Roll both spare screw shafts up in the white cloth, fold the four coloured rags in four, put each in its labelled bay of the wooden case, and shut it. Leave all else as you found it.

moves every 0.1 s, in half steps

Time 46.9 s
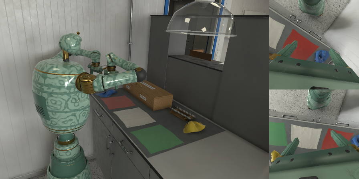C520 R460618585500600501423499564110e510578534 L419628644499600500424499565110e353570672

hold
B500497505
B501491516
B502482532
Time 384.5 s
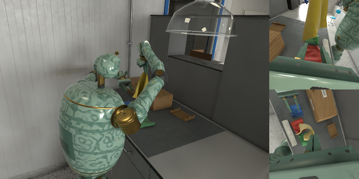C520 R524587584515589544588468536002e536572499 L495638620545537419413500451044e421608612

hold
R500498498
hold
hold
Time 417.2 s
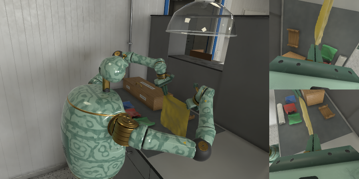C520 R586618505491568573593481530002e571620408 L558618554529596504418527450002e473560573

R490512494500498502500 L488512494496500500500
R484520490 L482520492492502498500
R478524486500496502500 L478524490488502498500
R472528484498496504500 L472526486486500498500
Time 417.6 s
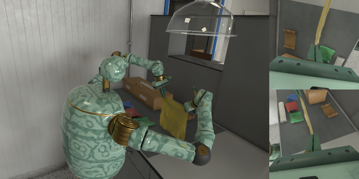C520 R582622503488568572593482532002e570623405 L555623552530595497417525449002e471561576

R470526482498496504500 L470526482486500500500
R468524482498496504500 L468526482490502502500
R466524480498496504500 L466524480494502504500
R466522480496494504500 L466522480496502506500
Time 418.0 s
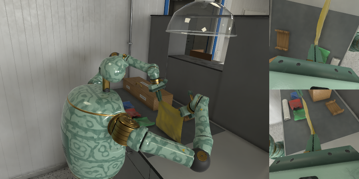C520 R576627500485569571593485534002e568626400 L549628549529595491417521448002e467564581

R464522478496494504500 L464522480496502506500e488496504
R464522480498496504500 L464522480498502506500e490496502
R466522480498496504500 L466522480498502506500e492502506
R466524480498494506500 L466524480496502506500e494506508
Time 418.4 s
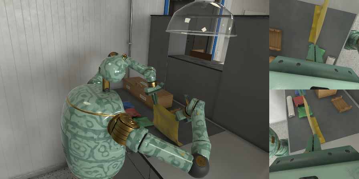C520 R569632496481570569592488538002e566629395 L541633545525596489415516449002e465564582

R468526482498494506500 L468526482496502506500
R468528482496494504500 L470530482496502506500
R470530482496494504500 L470530482496502506500
R470530484498494506500 L470530484496502508500
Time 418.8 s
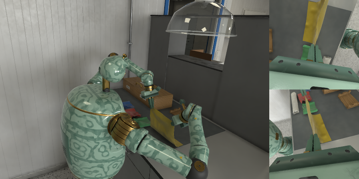C520 R561640491475570567590493542002e563631391 L534640541520597486414510450002e464565584

R470530482498494506500 L470530484496502508500
R470530482496494506500 L470530484496502506500
R470530482496494506500 L470530482496502506500
R470530482496494504500 L470530482496502508500
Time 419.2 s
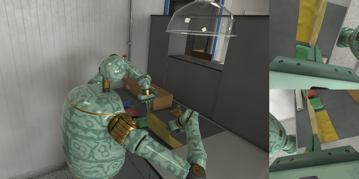C520 R555646488469570564589497546002e560634387 L527647537515597483413504451002e464568586

R470530482496494506500 L470530484496502510500
R470530484496492506500 L470532484494502510500
R470528484496492506500 L472530484494502508500
R474526486498494506500 L474526484496502506500
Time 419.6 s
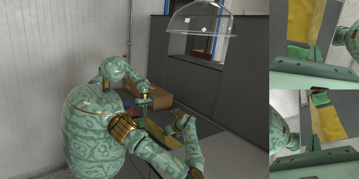C520 R549652485463571561586502550002e558635383 L522653534509597479412498452002e465571587

R478522486498496504500 L478522486496502506500
R484516490498496504500e494510496 L482516490498502506500
R488510494e496510500 L488510496498502504500e502500498
R494504498498498502500 L494504498
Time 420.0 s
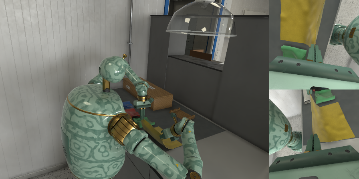C520 R546656483460570559585505553002e556637382 L518657532505597477412493453002e466572588

R498500498
hold
hold
R504498504 L502500502
R510498508500498500500 L506500506498498502500
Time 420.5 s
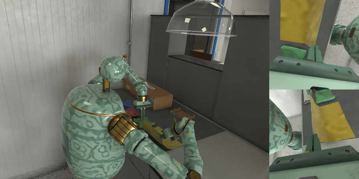C520 R546656483459570558585505553002e557637382 L518657532505597477412493453002e467572587

R516498512500496502500 L510500510
R520498514498494502500 L514500512498498502500
R522496516498494502500 L514500512498498504500
R522496518498494502500 L516500512498496504500
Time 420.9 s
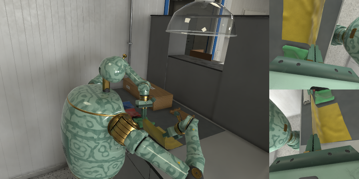C520 R551656486456570556582507556002e559638387 L521657535502597476413490451002e467574588

R524498518498494502500 L516502512498496504500
R524500516498494502500 L516504514498498504500
R522500516498494502500 L516504514498498504500
R522498516498494500500 L518502512498498502500
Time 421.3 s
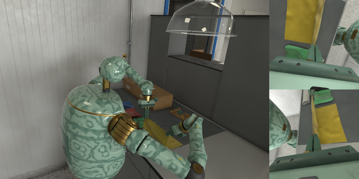C520 R555656490452570553580509560002e562638394 L525658537500597474414487450002e469576588

R522502516498496500500 L518504512498498502500
R524506516498498500500 L518506514
R524508516498498500500 L520510514500500502500
R524510514498498500500 L520512514500500502500
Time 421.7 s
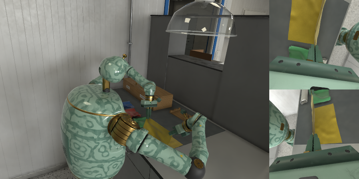C520 R561657493450571550578511562002e565637399 L529659540499596473415485450002e472578588

R524514514496498500500 L520514512498500502500
R524518514 L520516512
R522518516498498498500 L520516514
R522518514498498498500 L520516514500500502500
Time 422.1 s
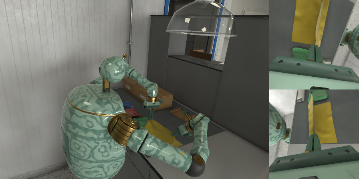C520 R567661497449572548577512563002e566637404 L534663543498596472415484450002e475582588

R520520514496498500500 L518518512
R520522512496498500500 L518520512498498502500
R520520514498498498500 L520518512
R520520514498498498500 L518518512500500502500
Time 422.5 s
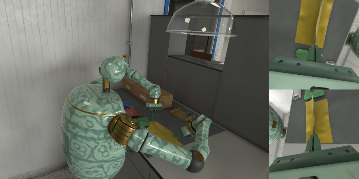C520 R571666500449573545576513564002e567637410 L539667546496596471416482449002e479585587

R518520512496498498500 L516518512
R518522510494500498500 L516520512
R518522512494500498500 L516520512498500500500
R518522512496500498500 L516522510
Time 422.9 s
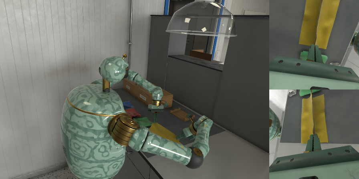C520 R575670502449575542575515564002e568636415 L542671548496596471416481450002e482589586

R518522512496500496500 L516522510
R516524510496498496500 L516524510500500502500
R514524510494500496500 L514524510
R514524510 L512526510
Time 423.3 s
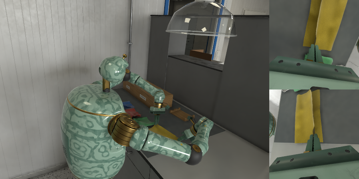C520 R579676505450578539575516564002e569636421 L546677551494595470416480450002e485594585

R512520508496500498500 L510522508
R510516506496500498500 L508518506
R506512504498500496500 L506512506
R504508502 L504510504
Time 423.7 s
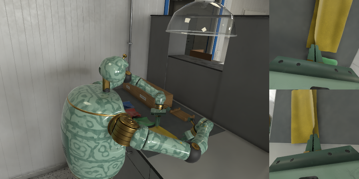C520 R581679506452579538575516564002e569636424 L548681552495595470416480450002e487597584

R502504500
R500502500498500500500
hold
hold
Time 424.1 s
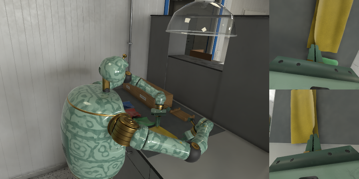C520 R581680506452579537576516563002e569636425 L548681552495595470416480450002e488598584

R500496498500498500522 L498500500500502500522
R502490500500498500540 L498494500500502500540
R504486502498500500536 L500490500502500500533
R502486502 L502486500
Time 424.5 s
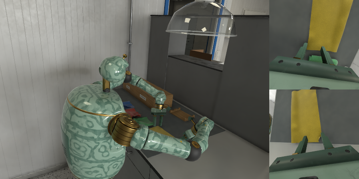C520 R582678506451579536575517564046e569635425 L549680552495595471416480450046e487597584

R500492500 L500490500
hold
hold
hold
R500482498498502494503 L502482500504500500503e502480492
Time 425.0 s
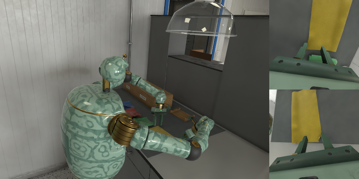C520 R582677506451579536575517564046e569634426 L549679553495596471416480450046e487596584

R502468496494504488506 L502464500508500498506
R504458490490504484500 L502458498510506496500
R504460484488506484500 L500462500512514496500
R504462478490506484500 L498470498510522494500
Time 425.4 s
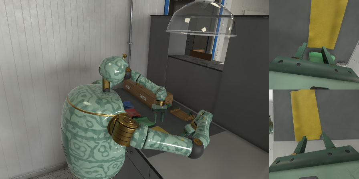C520 R583670505461586532579513560052e571629423 L549671553496597478413486453052e487589581

R504466468490506486500 L494476494510530494500
R504470456490508486500 L492480492510534494500
R505472450490508486500 L490482492510536494500
R505478446490506486500 L488486490510536492500
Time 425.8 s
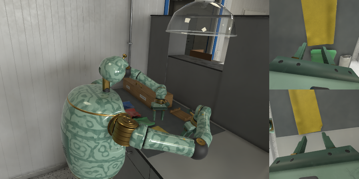C520 R584664497471592528583509555052e571624414 L548668552496599485404492472052e486585580

R503480444490506488500 L488490490510534492500
R503482444490506488500 L488492492508534494500
R505482446490506486503e494486460 L490496492508534494500
R503484448490504490500 L492498492506534494500
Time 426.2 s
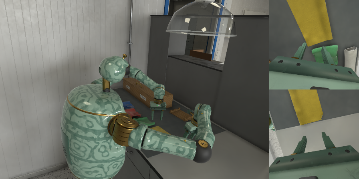C520 R585659484484596522587503550055e570620405 L546666550499600493400499500052e485581579

R501486452492502494500 L492500492504536496500
R502486454492500494500 L492502492502536498500
R502486454492500494500 L494504492502536498500
R501486452492500494500 L494506492502536498500
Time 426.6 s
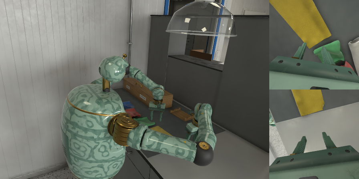C520 R586656474489598517587502549055e569616397 L544666548500600495404501527052e485581579

R501488452492500494503 L492506492502536498500
R501488452492500494500 L492506492502536498500
R499490450492500494500 L494508492502536496500
R499490450492500494500 L496510492502536496500
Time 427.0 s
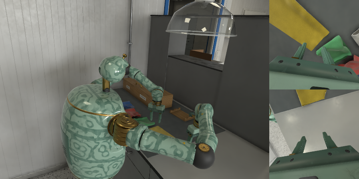C520 R586654465493599512587501549058e566613390 L543668547500600496413502550052e485581580

R499492448492500496506 L494510492502536498500e502500498
R497492446492500496500 L494514494502536498500e504500496
R495492444490500494504 L494520494502534498500
R493494448490500494500 L494524496502530500500
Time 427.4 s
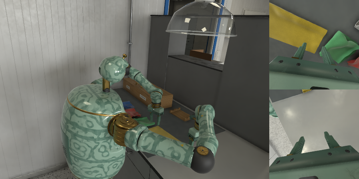C520 R586653453497600506587500549068e562611382 L542671545501600497430503571052e486582579

R494494456492500496500 L496524496502526500500
R494496466494500498500 L496518498500520498500
R496498476496500498500 L496512498500514498500
L498506500500506500500
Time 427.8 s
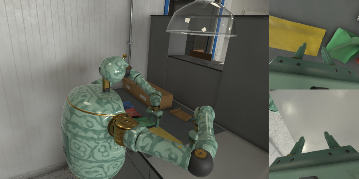C520 R585652444500600501587500549068e559610377 L541676545502600498444503583052e487584579

R498498496
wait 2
R500500500
hold
L500502500
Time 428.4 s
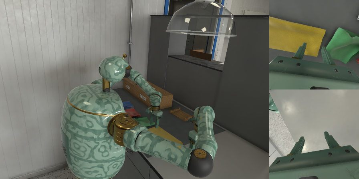C520 R585652444500600501587500549068e559610377 L541676545501600498445503583052e487585579

L498506500
L498510502
L498516502
L498518502
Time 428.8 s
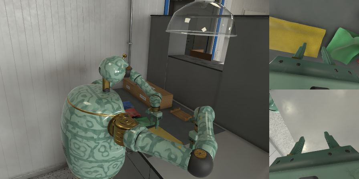C520 R585652444500600501587500549068e559610377 L541678545501600498445503583052e488586579

L498518502
L498514502
L498510502
L500506500
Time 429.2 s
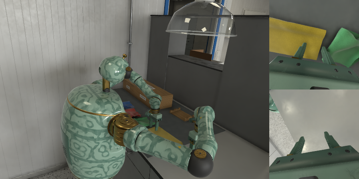C520 R585652444500600501587500549068e559610377 L541681545501600498445503583052e489588580

L500502500
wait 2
L498500500
L498502500
L500506500
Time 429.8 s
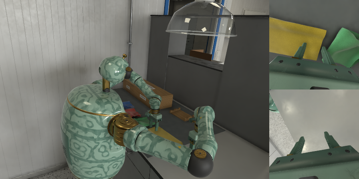C520 R585652444500600501587500549068e559610377 L541682545501600498445503583052e489588580

L500506500
L498506500
L498506498
L500506498
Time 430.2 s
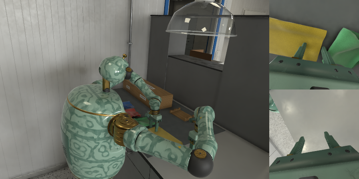C520 R585652444500600501587500549068e559610377 L541684545501600498445503583052e489589580

L500506498
hold
hold
hold
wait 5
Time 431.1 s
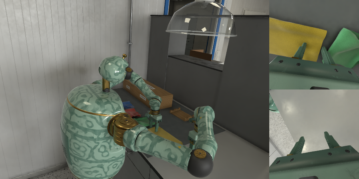C520 R585652444500600501587500549068e559610377 L541684545501600498445502583052e490589579

L500506500500500500500
hold
L500504500
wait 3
L498506500
hold
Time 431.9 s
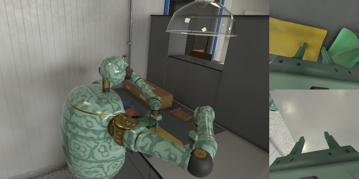C520 R585652444500600501587500549068e559610377 L541684545501600499445502583052e490589579

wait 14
L500504500502498500496
L500506498
L500506496500500500494
L502506496
